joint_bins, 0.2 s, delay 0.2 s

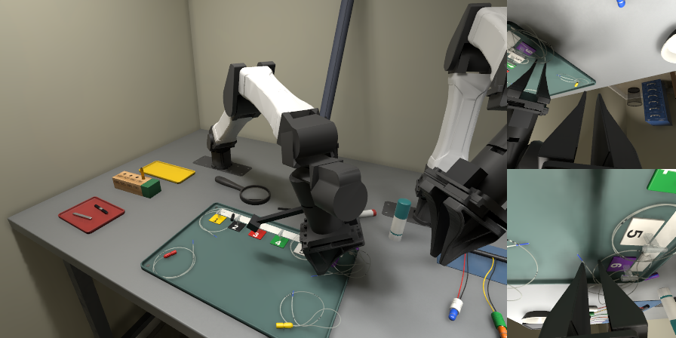R joints 53 52 52 62 70 -54, 350 125 16, -14 38 -91, -94 -33 0, 17. L joints -9 -11 115 54 61 -52, 352 296 126, 40 -43 -81, 75 67 2, 14. Camera 751 217 422, -77 -44 -46, -49 87 -1

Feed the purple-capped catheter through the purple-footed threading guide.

128 128 127 128 128 128 58 128 128 128 128 128 128 47
